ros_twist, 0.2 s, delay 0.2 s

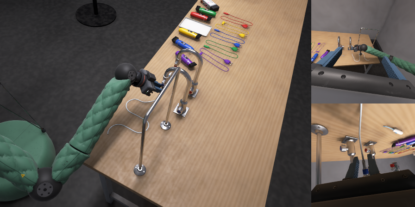R 919 -203 131, 77 4 -63, -5 100 0, 24. L 580 138 598, 51 -78 -37, -84 -54 -2, 110. Camera 646 -868 967, 22 56 -80, 96 -25 9

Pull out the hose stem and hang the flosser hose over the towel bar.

right_twist: {linear: {x: 0.000, y: 0.000, z: 0.000}, angular: {x: 0.00, y: 0.00, z: 0.00}}
right_gripper: {position: 0.024}
left_twist: {linear: {x: 0.000, y: 0.000, z: 0.000}, angular: {x: 0.00, y: 0.00, z: 0.00}}
left_gripper: {position: 0.110}
